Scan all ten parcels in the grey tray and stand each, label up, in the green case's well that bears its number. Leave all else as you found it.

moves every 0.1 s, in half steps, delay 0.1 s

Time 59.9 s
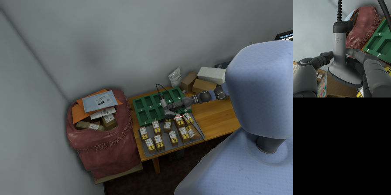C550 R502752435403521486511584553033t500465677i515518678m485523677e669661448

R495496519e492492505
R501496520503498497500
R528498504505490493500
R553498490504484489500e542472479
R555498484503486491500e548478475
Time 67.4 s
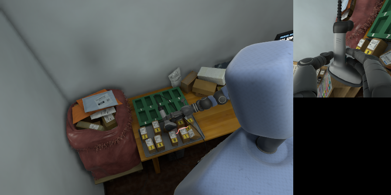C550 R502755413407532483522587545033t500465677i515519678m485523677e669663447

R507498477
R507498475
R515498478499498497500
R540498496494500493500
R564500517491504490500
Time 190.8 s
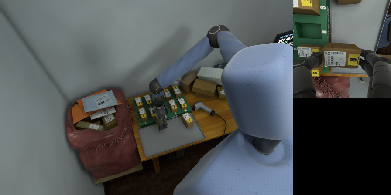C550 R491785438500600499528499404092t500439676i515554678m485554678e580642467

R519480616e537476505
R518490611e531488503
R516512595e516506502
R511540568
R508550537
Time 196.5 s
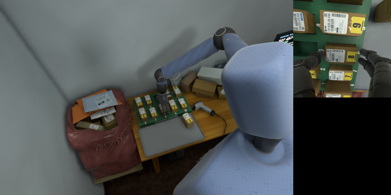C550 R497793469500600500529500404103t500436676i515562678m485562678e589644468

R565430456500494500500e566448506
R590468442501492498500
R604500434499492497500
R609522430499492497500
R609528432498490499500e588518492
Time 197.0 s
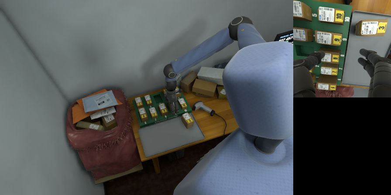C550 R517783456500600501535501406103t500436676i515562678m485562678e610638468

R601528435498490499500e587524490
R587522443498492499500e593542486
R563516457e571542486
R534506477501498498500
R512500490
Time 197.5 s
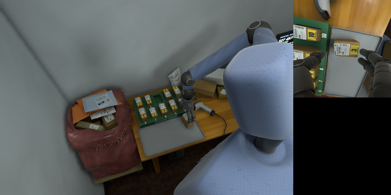C550 R539790443499600500541501409103t500436676i515562678m485562678e628644466

R505502491
R505500493
hold
hold
hold
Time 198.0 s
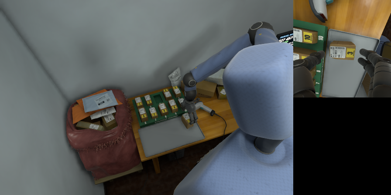C550 R541790442500600501541501409103t500436676i515562678m485562678e629645465

hold
R499498497t500501500i500499500
R499504497t500503501i500498500m500498500
R500510496497498501500t500508501i500494500m500495500
R500520496t500503500i500498500m500498500
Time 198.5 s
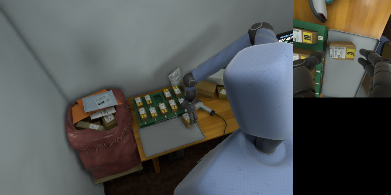C550 R541792442500600500542500409097t500440677i515560678m485560678e629646465

R499528497t500498500i500501500m500501500
R499536497
R500536496
R501528496
R499516497
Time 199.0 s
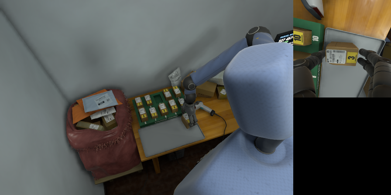C550 R541800442500600499542499409099t500438677i515560678m485560678e627651465

R499506497
hold
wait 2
Rt500505500i500495500m500495500
hold
Ri500495500
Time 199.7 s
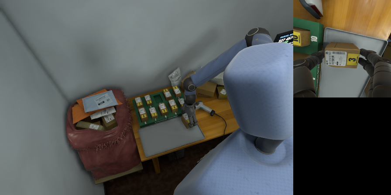C550 R541801442500600499542500409095t500440677i515558678m485558678e627652465

Ri500495500m500495500
Rt500501500i500495500m500495500
Rt500502500i500495500m500495500
Rt500499500i500499500m500500499
Rt500506500i500495500m500496500
Rt500513499i500490499m500490499
Rt500519498i500486499m500486499
hold
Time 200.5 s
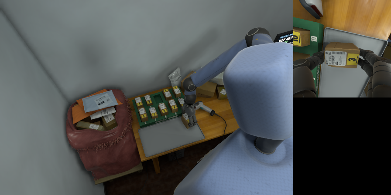C550 R541802442500600499542500409084t500445677i515552678m485552678e627652465

Rt500520498i500484499m500484499
R499488497t500519498
R499474497e504480501
R498448499
R494418500
R482400515501502498500
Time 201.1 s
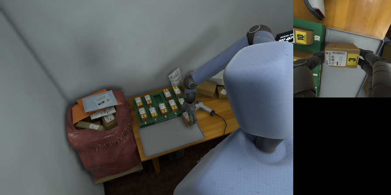C550 R541792442499600500542500409084t500445677i515552678m485551678e629646465

R465402532e493442506
R445420556500504500500e474448507
R427448575500506500500
R418474589501506498500
R414490594501506498500e425498513
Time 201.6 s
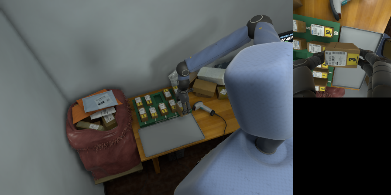C550 R526775458500600500538500408084t500445677i515552678m485551678e620635467

R411496595500506500500e420504509
R411498595502508501500e416508507
R414500594502508501500e412512506
R412500593502506501500e408516502
R415506590502506501500e405520497
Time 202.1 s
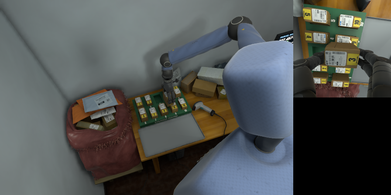C550 R503776483500600498533498405084t500445677i515552678m485551678e597637468

R418512589504506501500e402522493
R429526576504506501500
R450552554
R472556530504502501500
R489546513
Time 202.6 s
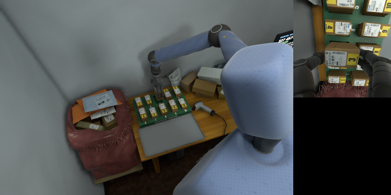C550 R487786501500600498529498404084t500445677i515552678m485551678e576645466

R499526502
R501512496
R501504496
R499502497
R499500497
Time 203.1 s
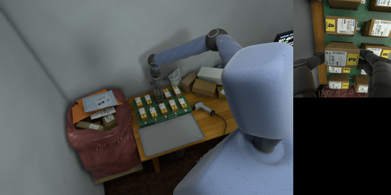C550 R486790502500600500529500404084t500445677i515552678m485551678e575648466

hold
hold
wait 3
R501496496
hold
hold
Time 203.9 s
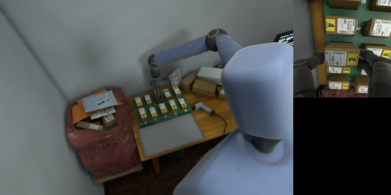C550 R487790502500600500529500404084t500445677i515552678m485551678e576648466

hold
R499498497
R499500497
R499504497
R499506497
R499508497
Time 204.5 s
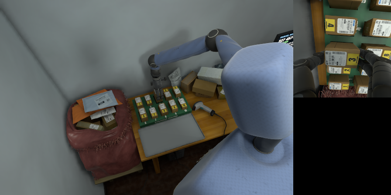C550 R487791502500600500529500404084t500445677i515552678m485551678e575649466

R499508497
R501508498
R501506498
R499506497
R499508497
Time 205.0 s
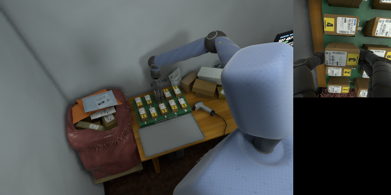C550 R487794502500600500529500404084t500445677i515552678m485551678e574652465

R499508497
R501508498
R501508498
R501508496
R500508496
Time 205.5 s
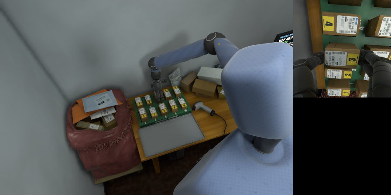C550 R486798502500600500529500404084t500445677i515552678m485551678e573654465

R499508497
R499508497
R499508497
R499504497
hold
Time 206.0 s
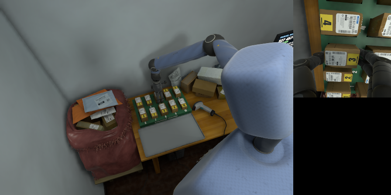C550 R486801502500600500529500404084t500445677i515551678m485551678e572656464

hold
R500498496t500515499i500488499m500488499
Rt500505500i500496500m500496500
Rt500499500i500501500m500501500
R501498498t500498500i500502500m500502500
Rt500497500i500504500m500504500
Rt500497500i500504500m500504500
Rt500496500i500506500m500506500
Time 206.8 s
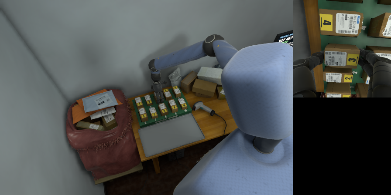C550 R487801502500600500529500404092t500441677i515555678m485555678e573656464

Rt500498500
hold
Ri500501500
R499494497
R499482497
R499466497
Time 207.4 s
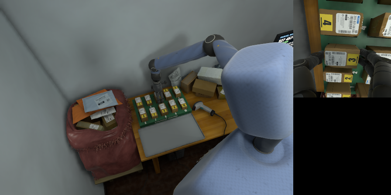C550 R486800502500600500529500404098t500439677i515559678m485559678e573655465

R500436496e504464506
R503414497e510448508
R510398497
R521398495
R534400494
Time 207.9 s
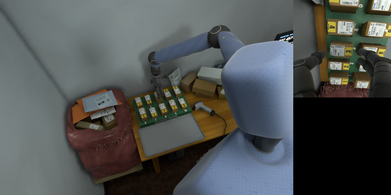C550 R489779501499600500529501404098t500439677i515559678m485559678e581641467

R545406493
R553410494
R556410493e555442501
R552412492e556448499
R548416492e550454497
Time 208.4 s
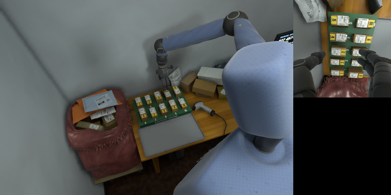C550 R502756500499600501529501404098t500439677i515559678m485559678e598625468

R536440494
R521464495
R510482497
R503488499
R501492496
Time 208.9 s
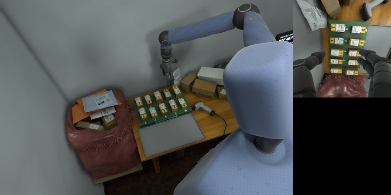C550 R507747500500600500529500404098t500439677i515559678m485559678e604620468

R501494496
hold
hold
hold
hold
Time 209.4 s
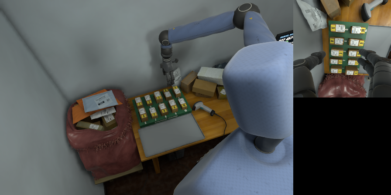C550 R508746500500600500529500404098t500439677i515559678m485559678e605620467

hold
hold
hold
hold
hold
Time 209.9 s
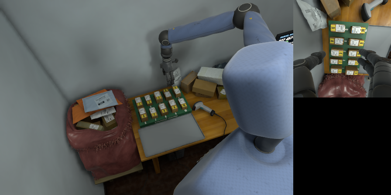C550 R508746500500600500529500404098t500439677i515559678m485559678e605620467

done
